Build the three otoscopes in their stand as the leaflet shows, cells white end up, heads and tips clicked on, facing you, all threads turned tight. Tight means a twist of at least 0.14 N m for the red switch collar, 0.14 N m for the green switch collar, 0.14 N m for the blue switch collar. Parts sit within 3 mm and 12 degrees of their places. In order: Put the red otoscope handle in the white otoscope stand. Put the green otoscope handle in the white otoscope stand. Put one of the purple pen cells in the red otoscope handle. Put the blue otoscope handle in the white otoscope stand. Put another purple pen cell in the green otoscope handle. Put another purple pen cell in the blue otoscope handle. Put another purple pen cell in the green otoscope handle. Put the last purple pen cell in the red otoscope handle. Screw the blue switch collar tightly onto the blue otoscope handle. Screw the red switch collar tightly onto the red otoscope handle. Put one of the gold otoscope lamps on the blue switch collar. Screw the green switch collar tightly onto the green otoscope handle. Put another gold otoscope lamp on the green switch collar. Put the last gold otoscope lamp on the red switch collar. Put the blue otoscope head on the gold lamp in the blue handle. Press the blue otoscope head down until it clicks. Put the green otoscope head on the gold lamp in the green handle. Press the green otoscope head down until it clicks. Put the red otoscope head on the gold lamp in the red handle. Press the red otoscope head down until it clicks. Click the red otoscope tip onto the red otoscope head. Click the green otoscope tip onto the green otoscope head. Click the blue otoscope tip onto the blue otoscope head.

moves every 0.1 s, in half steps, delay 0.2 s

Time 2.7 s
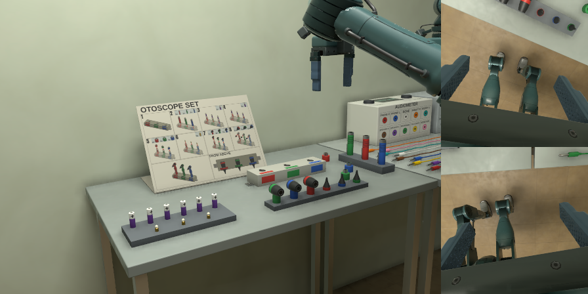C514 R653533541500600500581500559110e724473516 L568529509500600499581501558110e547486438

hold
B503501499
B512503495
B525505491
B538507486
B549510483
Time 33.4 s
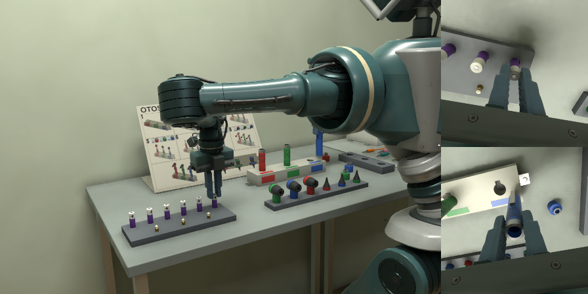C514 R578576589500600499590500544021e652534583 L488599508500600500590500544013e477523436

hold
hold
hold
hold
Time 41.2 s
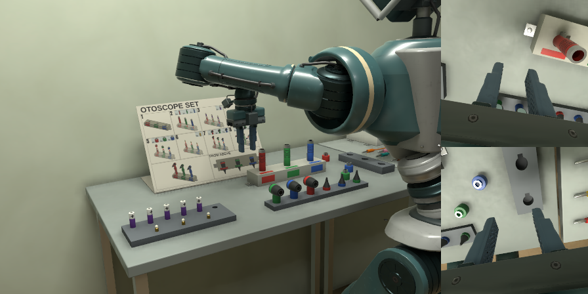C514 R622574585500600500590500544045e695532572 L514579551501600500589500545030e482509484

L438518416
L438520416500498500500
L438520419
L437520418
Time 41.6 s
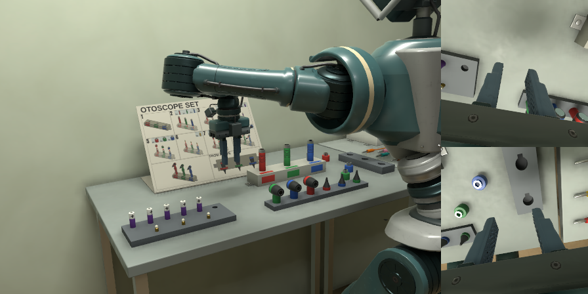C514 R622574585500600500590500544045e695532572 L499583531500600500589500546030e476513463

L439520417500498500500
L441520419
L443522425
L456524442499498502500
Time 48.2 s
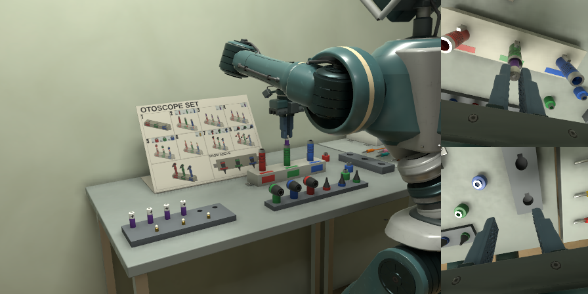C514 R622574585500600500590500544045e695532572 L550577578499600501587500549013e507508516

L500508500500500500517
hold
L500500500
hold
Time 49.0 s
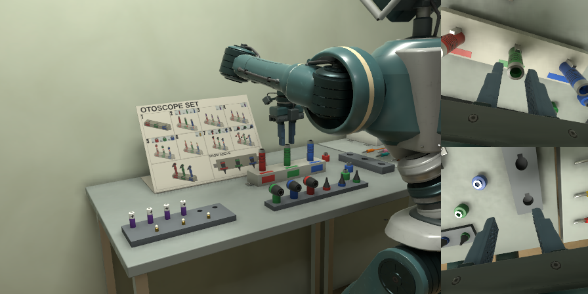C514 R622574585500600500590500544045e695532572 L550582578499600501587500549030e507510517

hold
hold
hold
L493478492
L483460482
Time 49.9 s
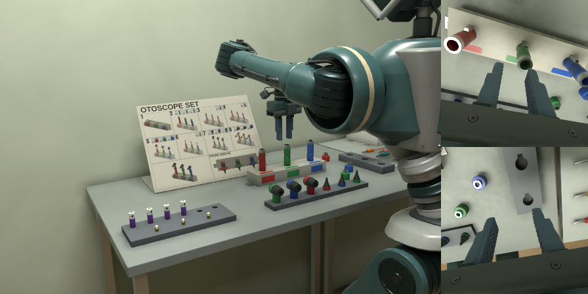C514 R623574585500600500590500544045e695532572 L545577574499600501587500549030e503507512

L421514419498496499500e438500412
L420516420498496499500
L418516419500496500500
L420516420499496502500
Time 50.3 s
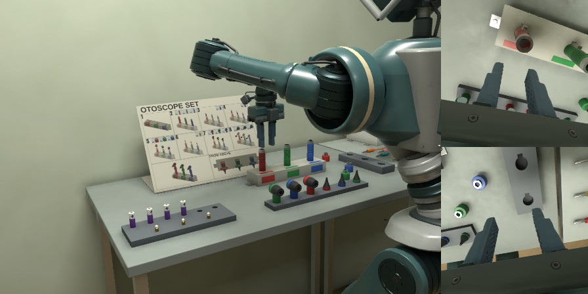C514 R622574585500600500590500544045e695532572 L528578557500600501586500552030e488506495

L420516420499494502500
L418516419
L418516419498496499500e480518393
L420516420498496499500
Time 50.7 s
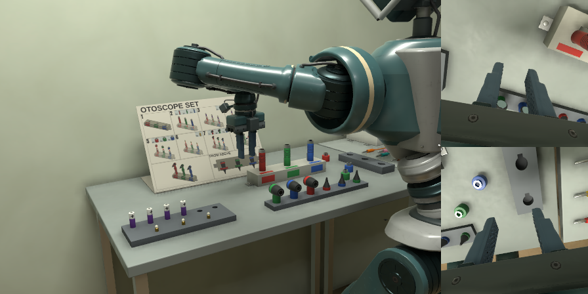C514 R622574585500600500590500544045e695532572 L511582541500600501584500555030e479510474

L420516423499496502500
L420516420499496502500
L420516420500494500500
L420516420498494499500
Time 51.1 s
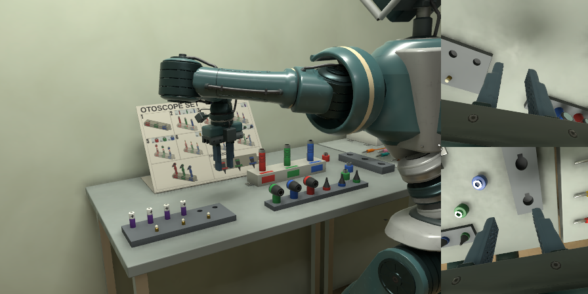C514 R622574585500600500590500544045e695532572 L494585524500600501582499557030e476515451

L420516420497496500500
L425518427499496502500
L441522441
L460522460
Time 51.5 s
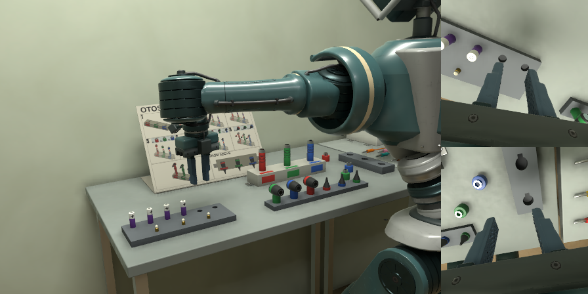C514 R622574585500600500590500544045e695532572 L477588508501600500580499560030e478522432

L480514480
hold
L500500500500498500500
hold
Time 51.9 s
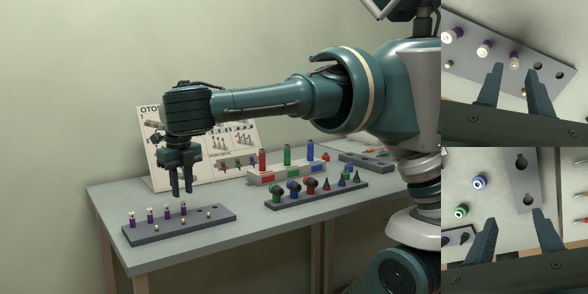C514 R622574585500600500590500544045e695532572 L467592499500600500579500561030e481525424

L500502503
L500514503
L500526503
L500528503
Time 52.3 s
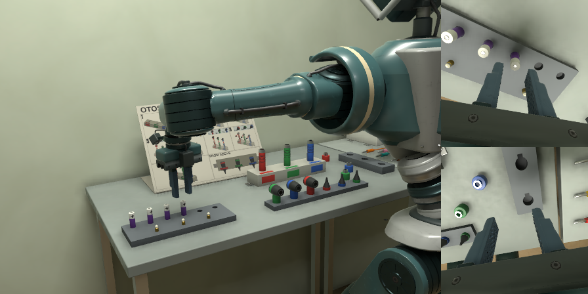C514 R622574585500600500590500544045e695532572 L467592498500600501579500561030e481525425

L500526500
L500516500
L500506500
hold
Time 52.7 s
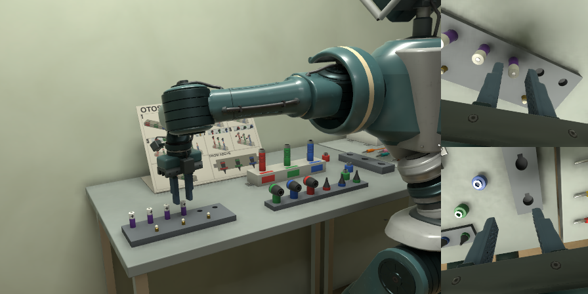C514 R622574585500600500590500544045e695532572 L467597499500600500579500561030e481525426

L500500500500500500480
hold
hold
hold
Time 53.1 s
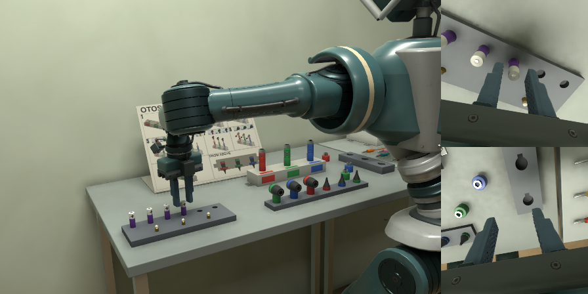C514 R622574585500600500590500544045e695532572 L467599499500600500579500561030e481525426

hold
hold
L500500500500500500496
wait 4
L502476501
L510454507
L533448529
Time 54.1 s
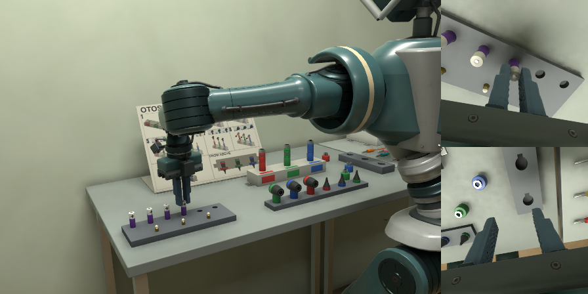C514 R622574585500600500590500544045e695532572 L467599499500600500579500561013e481525426

L558456553
L574466568
L580474570e482468571
L580478570
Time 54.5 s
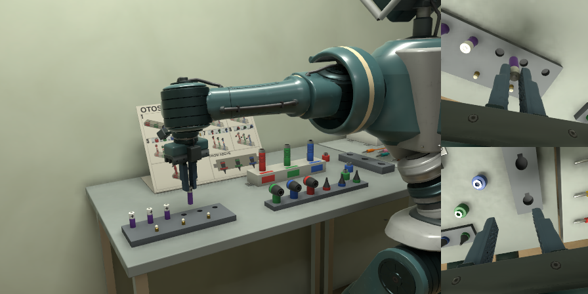C514 R622574585500600500590500544045e695532572 L474589505500600501579500562013e479523429

L579476571500500500500
L582478571
L579478571
L579478571e505468594
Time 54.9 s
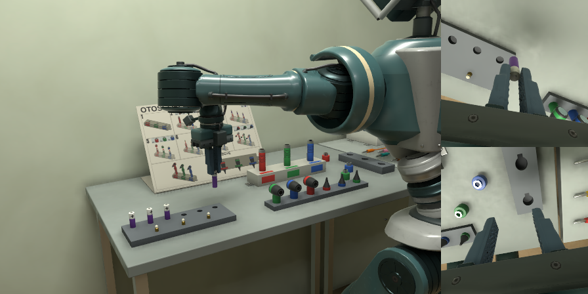C514 R622574585500600500590500544045e695532572 L489585517500600500579500562013e476517446

L579478571e513468597
L581476573e520470597
L579478571e527476598
L580478570e532478594
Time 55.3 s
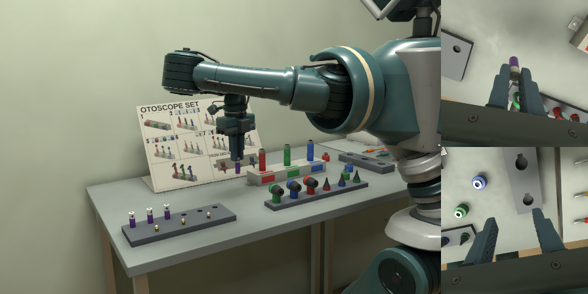C514 R622574585500600500590500544045e695532572 L508579534500600500579501562013e477510466

L580478570e539482591
L577478570e544482585
L579478571e551482583
L579476571
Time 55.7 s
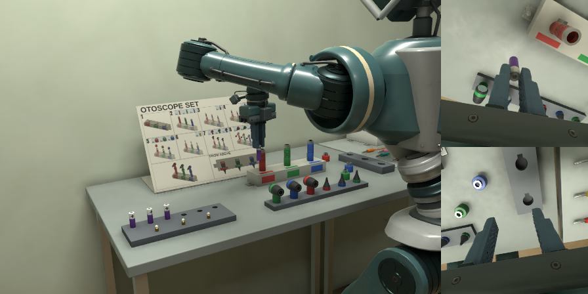C514 R622574585500600500590500544045e695532572 L523575547500600499579501562013e484506487

L580478570
L579480569
L579482571
L579488571
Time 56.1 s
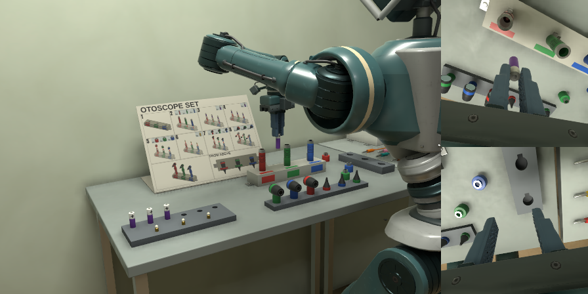C514 R622574585500600500590500544045e695532572 L540571562500600499579501562013e496503504

L579494571
L579500571
L575504566
L557514550
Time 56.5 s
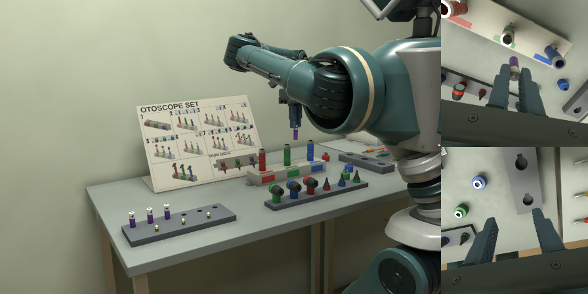C514 R622574585500600500590500544045e695532572 L559568578500600499579501562013e513504519

L535520533
L514514518
hold
hold
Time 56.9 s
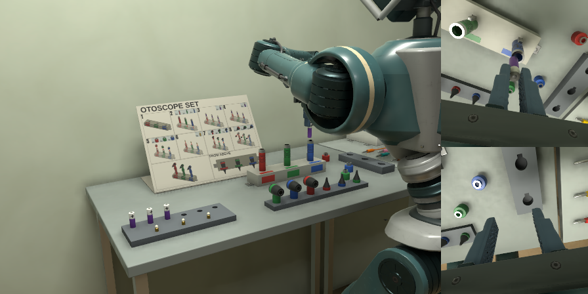C514 R623574585500600500590500544045e695532572 L572570589500600500579500562013e528508527

L498500499
hold
hold
hold
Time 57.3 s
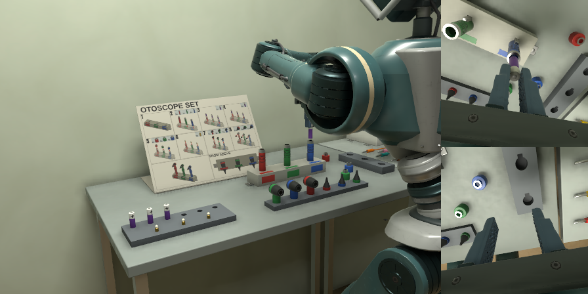C514 R622574585500600500590500544045e695532572 L572571590500600500579500561013e529509528

L500502500
L502506501499500502500
L502510501
L500512500
L500512500
L500514500e502502501
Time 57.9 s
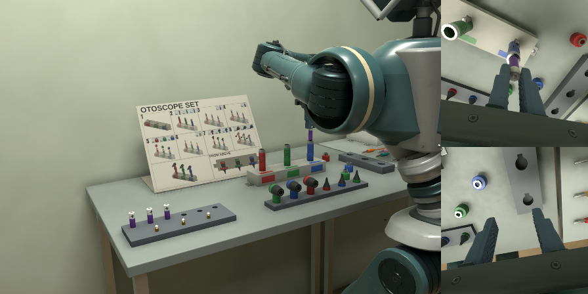C514 R622574585500600500590500544045e695532572 L572572590499600499579501561013e530509528

Le501496498
hold
hold
hold
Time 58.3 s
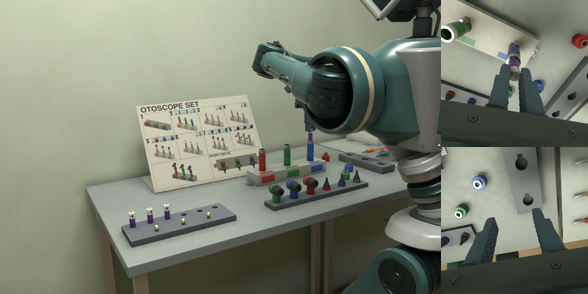C514 R622574585500600500590500544045e695532572 L572574590499600500579501561013e530510528

L500500500
L500508500
L500524500
L500538500
L500540500
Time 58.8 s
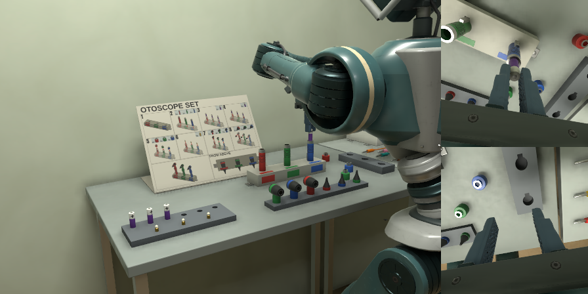C514 R622574585500600500590500544045e695532572 L572575590499600500579501561013e530510528

L500528500
L500514500
L500504500500500500517
hold
